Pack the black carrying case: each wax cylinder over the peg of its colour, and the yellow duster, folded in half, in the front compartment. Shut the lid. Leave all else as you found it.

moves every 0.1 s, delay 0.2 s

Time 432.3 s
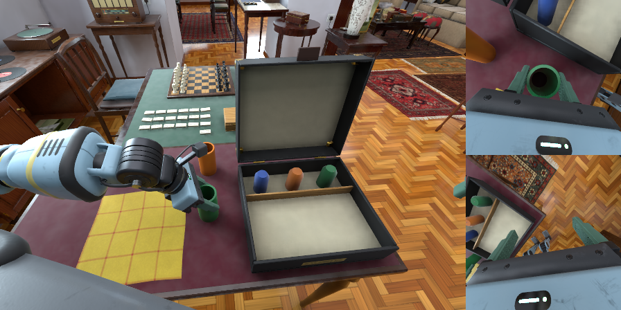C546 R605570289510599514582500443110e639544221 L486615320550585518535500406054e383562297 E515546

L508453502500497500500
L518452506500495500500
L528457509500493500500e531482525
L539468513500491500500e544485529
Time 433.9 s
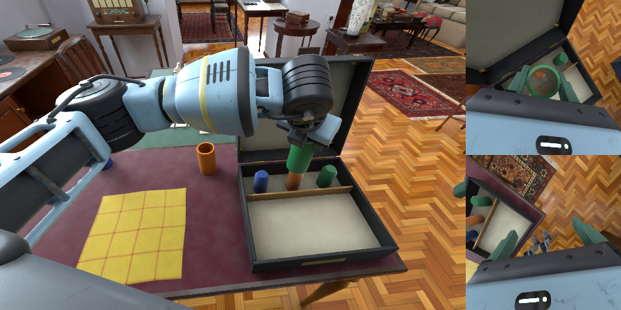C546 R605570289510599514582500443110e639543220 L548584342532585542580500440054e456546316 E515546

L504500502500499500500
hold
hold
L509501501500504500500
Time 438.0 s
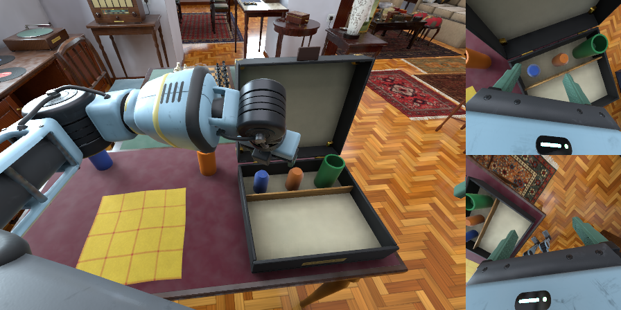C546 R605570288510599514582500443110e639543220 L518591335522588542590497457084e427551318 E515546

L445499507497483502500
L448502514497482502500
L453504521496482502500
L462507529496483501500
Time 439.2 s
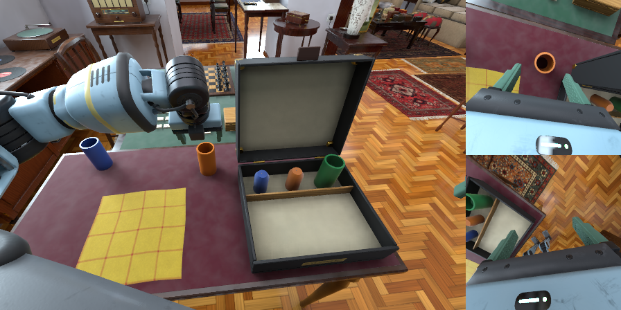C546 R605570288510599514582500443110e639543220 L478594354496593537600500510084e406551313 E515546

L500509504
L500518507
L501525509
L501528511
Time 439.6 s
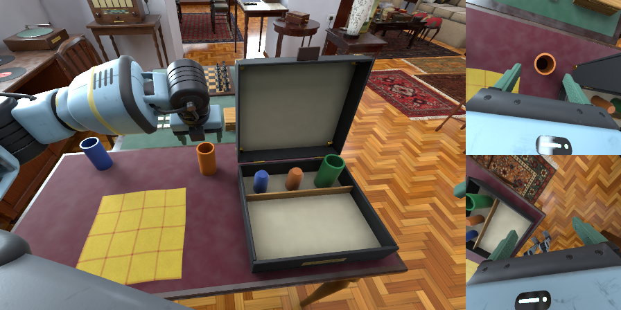C546 R605570288510599514582500443110e639543220 L478598356496593537600500510084e406553313 E515546

L500530512
L500529511
L500524509
L500518507
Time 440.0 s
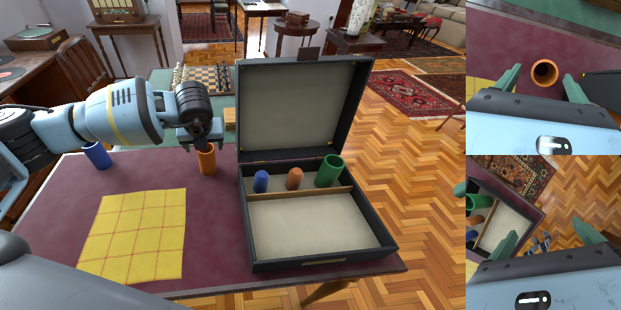C546 R605570288510599514582500443110e639543220 L478611360496593537600500510084e408559313 E515546

L500510504
hold
hold
L500500500500500500465
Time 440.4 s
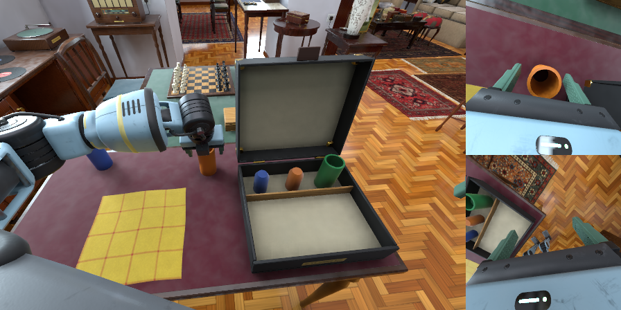C546 R605570288510599514582500443110e639543220 L478616362496593537600500509084e409561312 E515546

hold
hold
hold
hold
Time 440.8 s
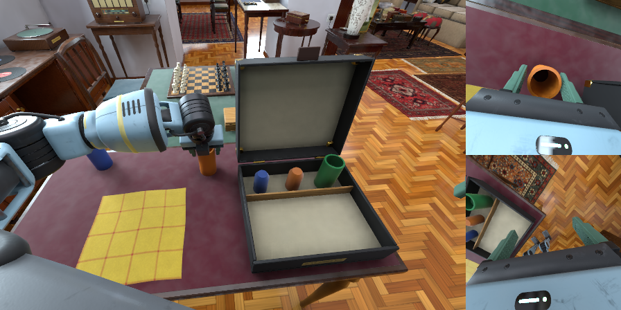C546 R605570288510599514582500443110e639543220 L478616362496593537600500509055e409561312 E515546

hold
L500500499500500500492
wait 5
L500488500
L500474500
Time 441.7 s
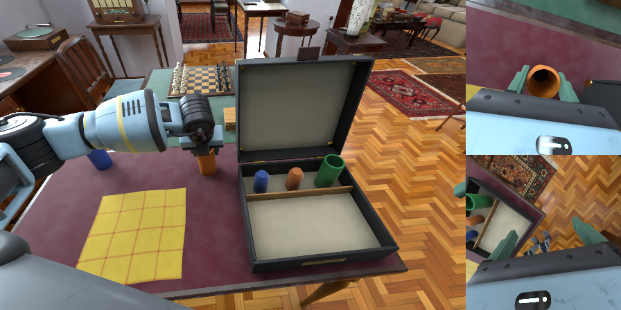C546 R605570288510599514582500443110e639543220 L478616362496593538600500509055e409561312 E515546

L500461498
L500454495500501500500
L502450488500502500500
L504454479500503500500
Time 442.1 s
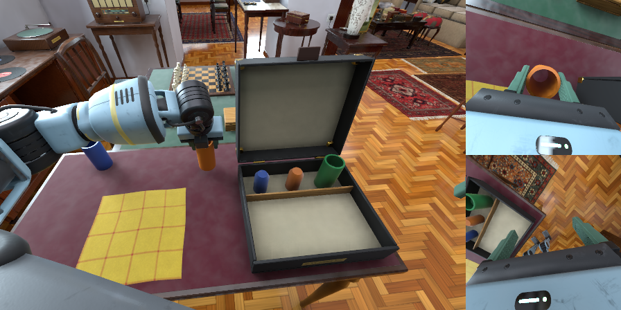C546 R605570288510599514582500443110e639543220 L478604361497593538600500509055e408554313 E515546

L506466467500505501500
L510479457500508501500
L520491457500510500500
L532498463499511500500
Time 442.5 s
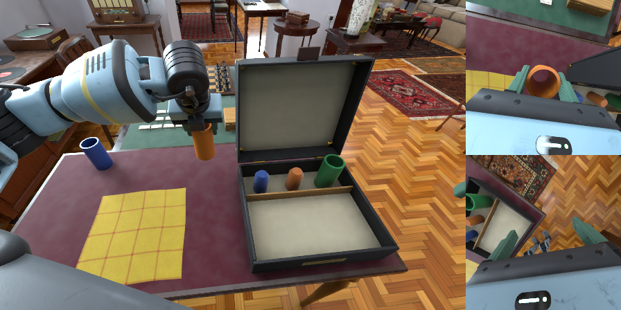C546 R605570288510599514582500443110e639543220 L480586351499592538600500503055e406548313 E515546

L545501475499512500500
L552501488500512500500
L554500498500511500500
L554500503500510500500
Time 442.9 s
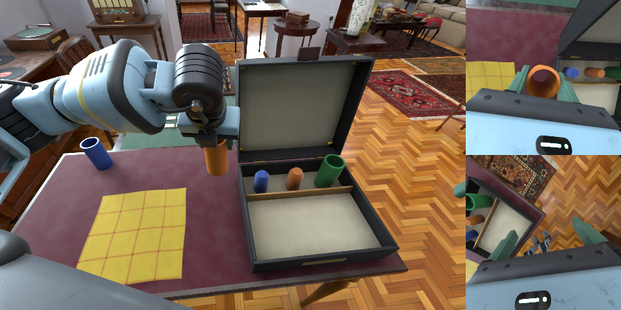C546 R605570288510599514582500443110e639543220 L496585337505593537599500486055e419548317 E515546

L552500506500509499500
L547499508500508499500
L537499507500507500500
L526500505501505500500
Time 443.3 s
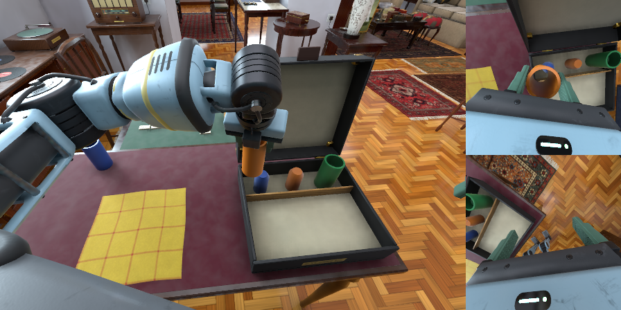C546 R605570288510599514582500443110e639543220 L520585339511593535596500471055e438547318 E515546

L514500503
hold
hold
hold
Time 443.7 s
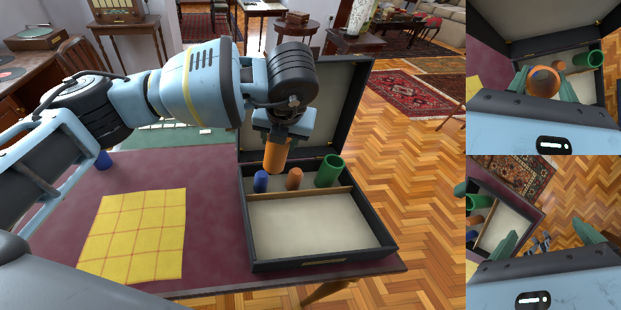C546 R605570288510599514582500443110e639543220 L528585340512593536594500467055e445546318 E515546

L512501502
L526502505
L538504506
L542507506
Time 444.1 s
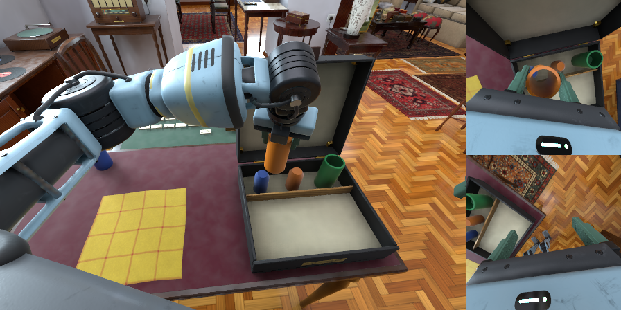C546 R605570288510598514582500443110e639543220 L531585341512593535594500467055e450546317 E515546

L531517505
L516526503
L504532501
L500532501
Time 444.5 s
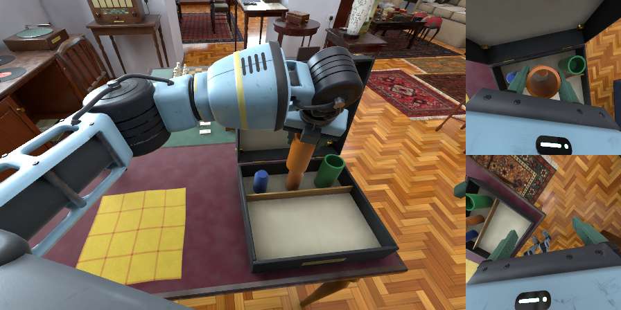C546 R605570288510599514582500443110e639543220 L545591343512593536594501467055e462548314 E515546

L500533500
L500532500
L500529500
L500524500
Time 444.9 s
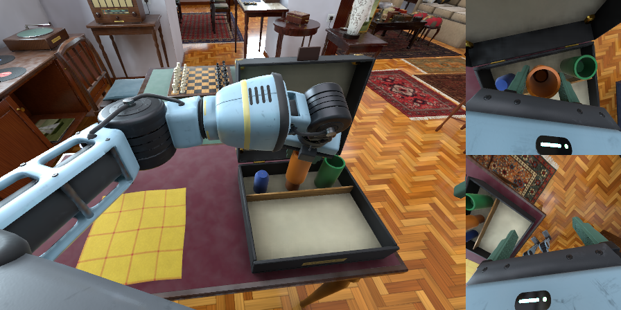C546 R605570288510599514582500443110e639543220 L546605343512593536594500467055e463555313 E515546

L500514500
L500504500
hold
hold
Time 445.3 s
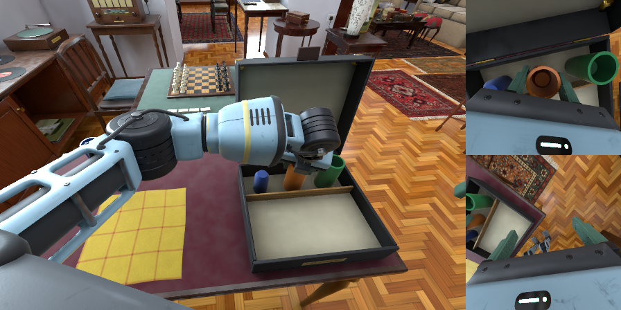C546 R605570288510598514582500443110e639543220 L546613343512592536594500467055e463558313 E515546

L500502500499500500521
hold
hold
hold
L499493498
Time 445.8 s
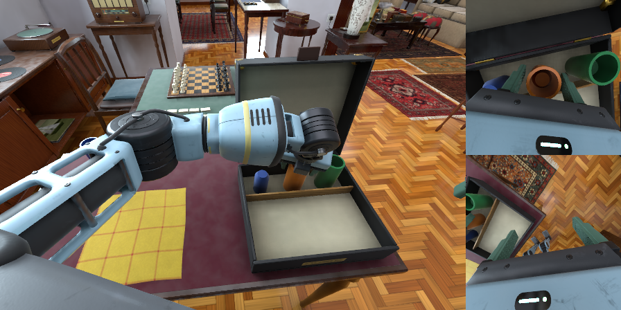C546 R605570288510599514582500443110e639543220 L546613343512593535594500467076e463559313 E515546

L497481493
L493469489500499500508e491490504
L487460486500498500500e486485506
L474465490500495500500
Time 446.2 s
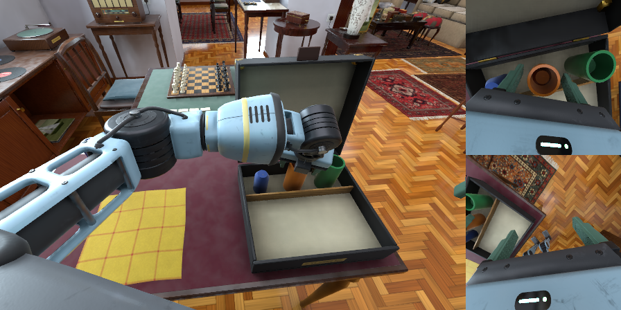C546 R605570288510599514582500443110e639543220 L545606341512593535594500467076e461556314 E515546

L457478499500491500500
L447491507500488500500
L443498510500487500500
L443500510499487500500
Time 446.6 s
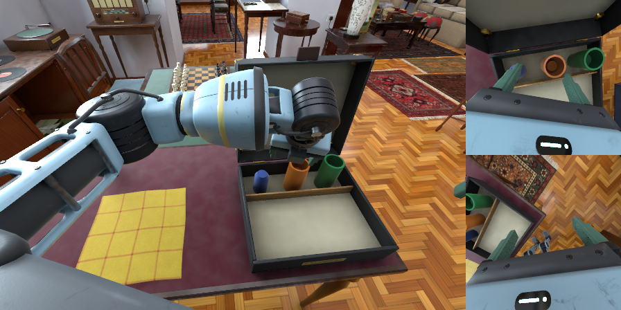C546 R605570288510599514582500443110e639543220 L531595339509592537597500476084e447551318 E515546

L443501510499487501500
L443500511500487501500
L443500510500487500500
L443500510499487500500
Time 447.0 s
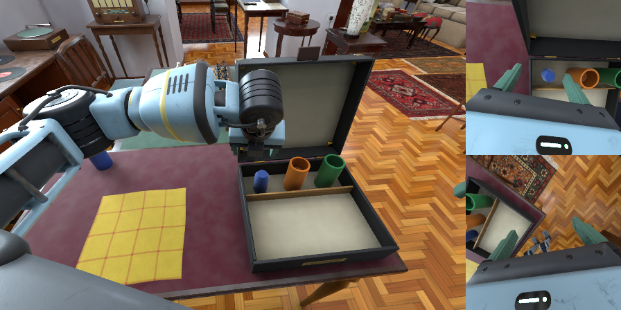C546 R605570288510599514582500443110e639543220 L504595344501593538600500497084e427552318 E515546

L443500510499487500500
L443500510500487501500
L444500510500487501500
L444500510500487500500
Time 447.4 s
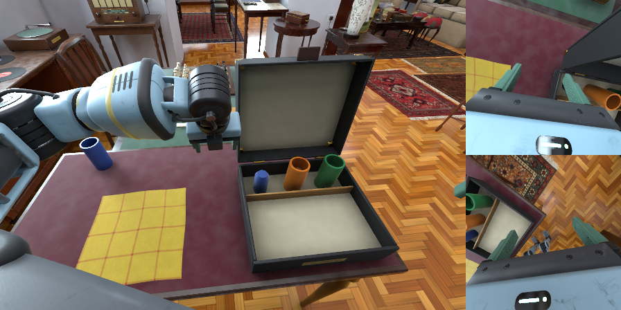C546 R605570288510599514582500443110e639543220 L482595348495593537599499514084e407552313 E515546

L444500509500487500500
L444500509500487500500
L444499510500487500500
L443499510500487500500
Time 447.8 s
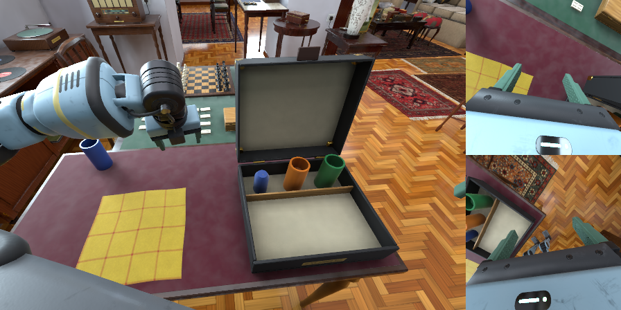C546 R605570288510599514582500443110e639543220 L458595352488593536594500533084e390551305 E515546

L443500509500487501500
L444500509500487501500
L445499509500487500500
L444499509500487500500
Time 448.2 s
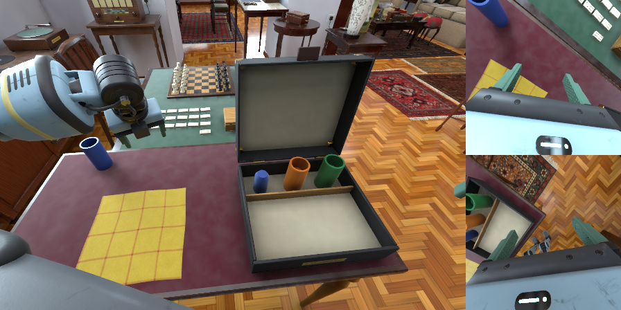C546 R605570288510599514582500443110e639543220 L430595356480593532585500553084e378550295 E515546

L444500509500487500500
L445500509500487500500
L447499509500488500500
L454499508500490500500
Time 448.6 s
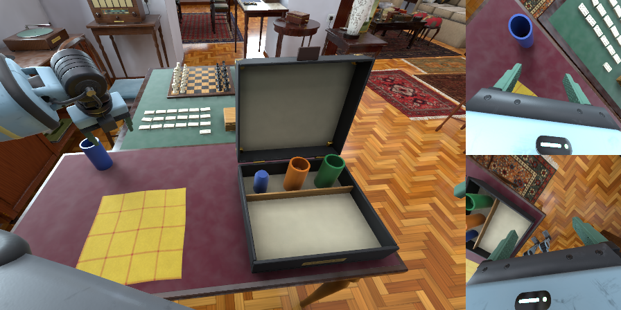C546 R605570288510599514582500443110e639543220 L406595360474593527573500568084e370549287 E515546

L465499505500492500500
L479500503500495501500
L492500502500498501500
hold
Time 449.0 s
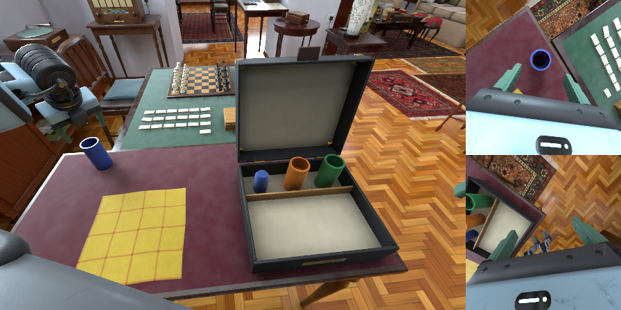C546 R605570288510599514582500443110e639543220 L391594363471593524564500577084e368548283 E515546

L500500500
hold
L499505501
L497513503
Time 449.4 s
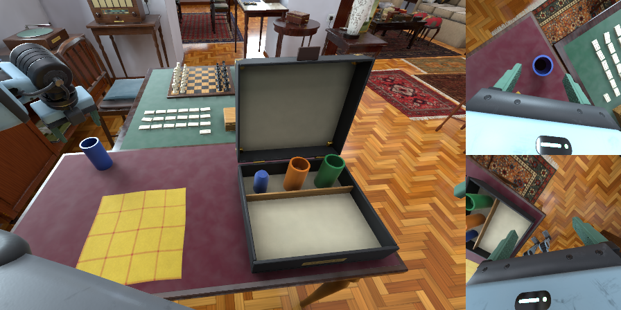C546 R605570288510599514582500443110e639543220 L390594363471593524564500577084e368548283 E515546

L495522504
L494528505
L493530506e502505502
L493530507e502504502
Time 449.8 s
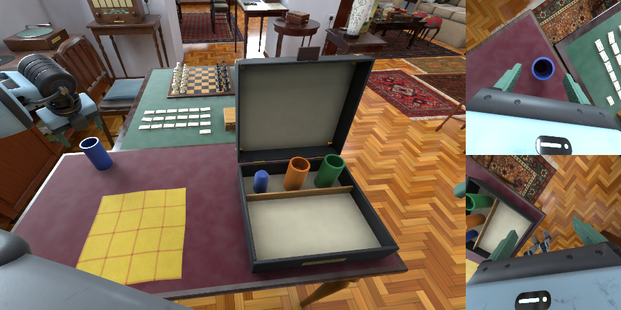C546 R605570288510599514582500443110e639543220 L388604365471593524564501577084e368550283 E515546

L494527506
L495522504
L497513503
L499506501
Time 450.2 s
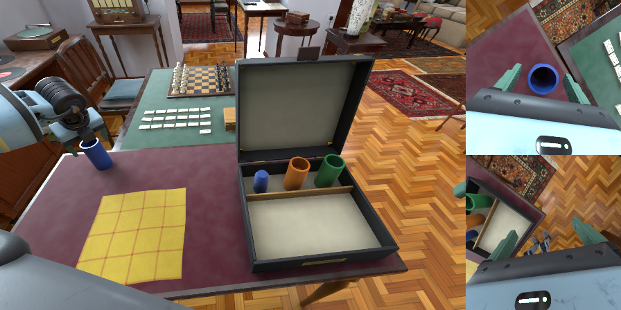C546 R605570288510599514582500443110e639543220 L386614367471593524564501577084e369553285 E515546

hold
hold
L500499500500500500465
hold
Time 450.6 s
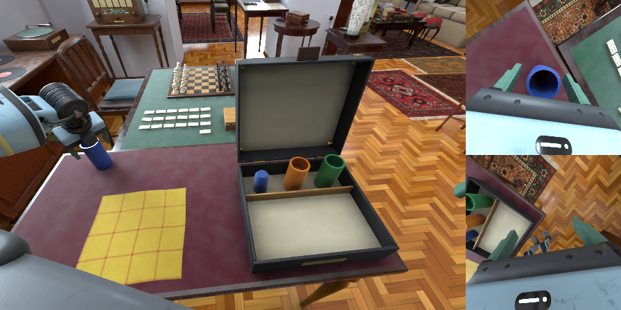C546 R605570288510599514582500443110e639543220 L385616367471593524564500577084e369553285 E515546

hold
hold
hold
hold
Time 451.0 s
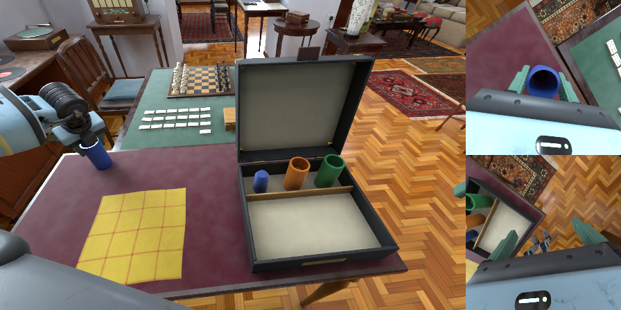C546 R605570288510599514582500443110e639543220 L385616367471593524564500577054e369553285 E515546

L500500500500500500493
L500500500500500500504
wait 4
L500488500
L500474500
L503460499500501500500
L509453497500503500500
L519453495500506500500
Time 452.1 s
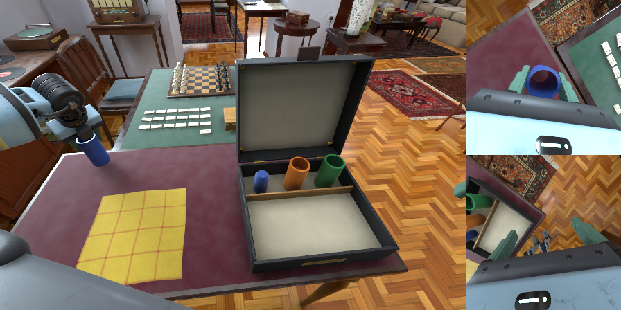C546 R605570288510599514582500443110e639543220 L386606367471593524564500577054e369551284 E515546

L529458493500510500500
L540468491500513500500
L547479489500516500500
L551489488500518500500e507496509
